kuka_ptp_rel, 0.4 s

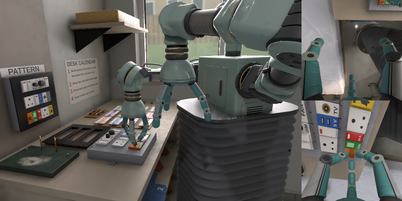R joints 89 10 -82 99 -132 121 98, 446 24 83, 0 0 -100, -63 77 0, 21, tips 0 -17 147, 17 9 146, -16 9 146. L joints 121 50 -92 125 -102 119 -55, 360 222 228, 0 0 -100, 0 -100 0, 142, tips 0 82 147, 71 -41 147, -71 -41 147. Torso joints 244. Base. Camera 558 696 398, -25 -94 -24, -96 26 -3

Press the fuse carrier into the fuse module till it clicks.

R: PTP_REL {A1 0.25, A2 0.04, A3 0.06, A4 -0.21, A5 0.19, A6 0.10, A7 -0.27}
R: GRIP(6.4)
R: SET_thumb({thumb_x 0.0, thumb_y 7.7, thumb_z 0.1})
R: SET_index({index_x -5.0, index_y -2.7, index_z 0.1})
R: SET_middle({middle_x 5.0, middle_y -3.0, middle_z 0.1})
